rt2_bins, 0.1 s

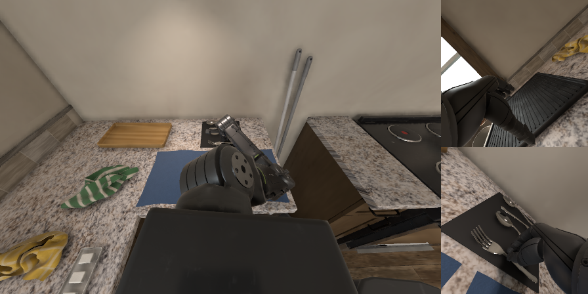R 86 -676 956, -1 0 -100, 3 -100 0, 0, tips 12 35 105, 18 45 106, 3 45 106, -10 42 102, -23 44 92. L 418 230 1023, 53 -1 -85, -85 0 -53, 81, tips 13 10 103, 18 -89 104, 3 -90 105, -11 -90 102, -24 -88 86. Base. Head -86 46. Camera 56 -81 1513, 5 -69 -72, -100 -7 0

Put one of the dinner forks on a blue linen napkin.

0 128 128 128 128 128 128 255 128 128 128 128 130 128 128 127 127 128 128 128 128 128 128 128 128 128 128 128 128 0 128 128 128 128 128 128 128 128 128 128 128 128 128 128 128 128 128 128 128 128
